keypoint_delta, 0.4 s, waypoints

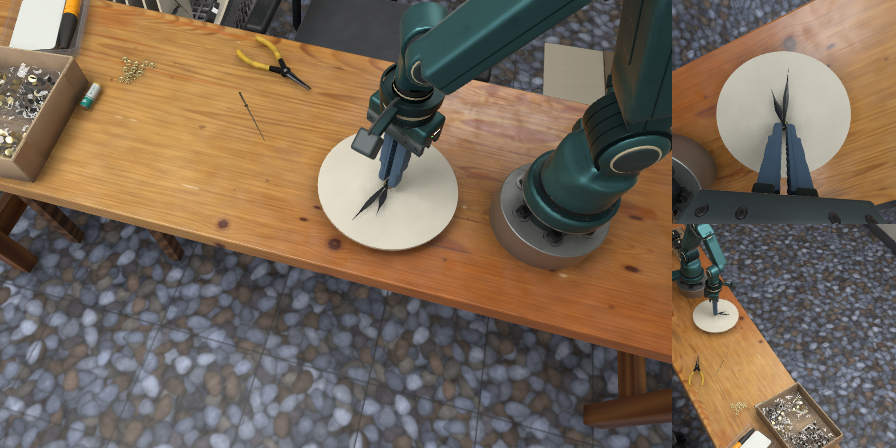R 95 527 347, 0 100 0, -73 0 68, 5. Camera 1293, 3 89 46, 100 -4 0

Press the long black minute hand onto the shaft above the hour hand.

R501503499503501498497501504
